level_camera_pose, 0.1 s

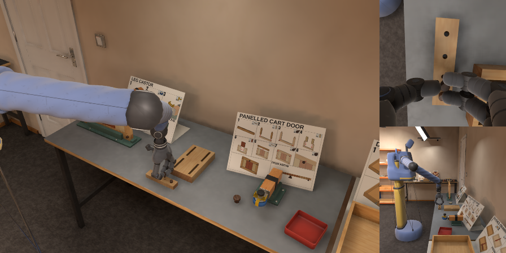R -139 1048 1189, 3 100 3, 54 -4 84, 1, tips 0 -14 158, 15 9 159, -15 10 159. Base. Camera 1101, -1 54 84, 100 2 0
R465762547503600503554496584001t500500500i500500500m500500500 B500500500

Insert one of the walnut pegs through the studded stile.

R459758553501599516563487577001t500502499i500499499m500499499 B500500499
